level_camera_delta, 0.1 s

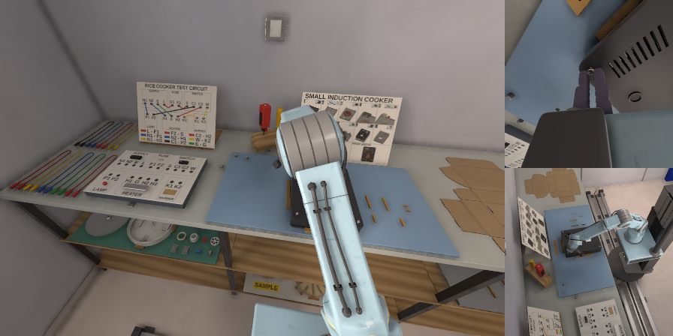R 176 517 611, 20 95 24, 78 0 -63, 8. Base. Camera 599, 0 67 74, 100 0 0

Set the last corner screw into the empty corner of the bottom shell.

R499501500500500500492 B500500500
